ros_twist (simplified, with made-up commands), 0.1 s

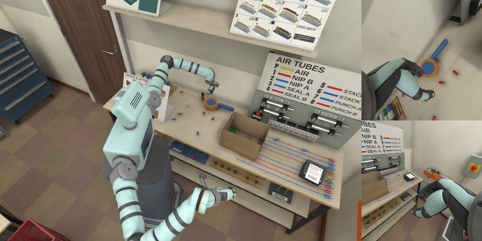R 496 -232 430, 0 58 -82, 100 0 0, 32, tips 13 17 105, 18 62 106, 4 62 105. L 379 552 235, -20 -31 -93, -35 -86 36, 48, tips 13 -9 104, 18 -69 105, 4 -70 105. Base. Camera 405 -607 1323, -14 62 -77, 98 17 -4

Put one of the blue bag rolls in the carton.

right_twist: {linear: {x: 0.000, y: 0.000, z: 0.000}, angular: {x: 0.00, y: 0.00, z: 0.00}}
right_gripper: {position: 0.032}
right_thumb: {thumb_x: 0.000, thumb_y: 0.000, thumb_z: 0.000}
right_index: {index_x: 0.000, index_y: 0.000, index_z: 0.000}
right_middle: {middle_x: 0.000, middle_y: 0.000, middle_z: 0.000}
left_twist: {linear: {x: -0.211, y: 0.189, z: -0.051}, angular: {x: 0.07, y: -0.12, z: 1.34}}
left_gripper: {position: 0.048}
left_thumb: {thumb_x: 0.000, thumb_y: 0.000, thumb_z: 0.000}
left_index: {index_x: 0.000, index_y: 0.000, index_z: 0.000}
left_middle: {middle_x: 0.000, middle_y: 0.000, middle_z: 0.000}
cmd_vel: {linear: {x: 0.000, y: 0.000}, angular: {z: 0.00}}
